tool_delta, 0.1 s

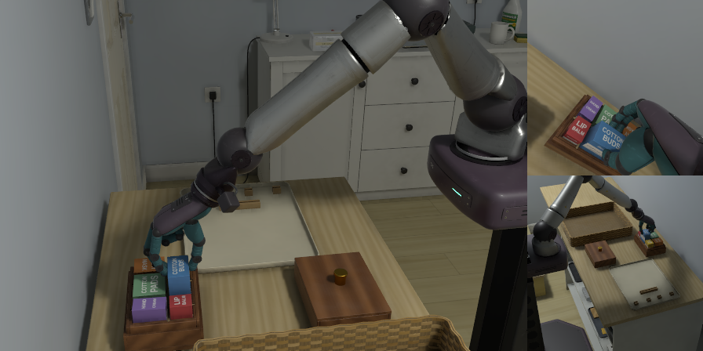R -148 608 870, 0 100 1, -99 0 -14, 32, tips 15 22 124, 23 69 125, 6 70 125, -10 42 56, -22 41 51. Base. Camera 725, 0 45 90, 100 0 0

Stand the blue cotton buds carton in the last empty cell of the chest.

R500500507500500500485t501513497i499492498m500495498r500500500l500500500
